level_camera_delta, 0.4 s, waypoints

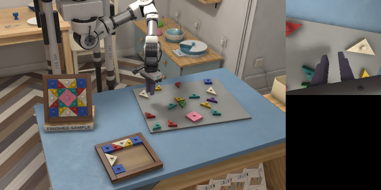R 47 854 1351, 0 100 0, -60 0 80, 21. Base. Camera 936, 1 54 84, 100 -1 0

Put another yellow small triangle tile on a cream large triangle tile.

R545512617500501501500 B500500500
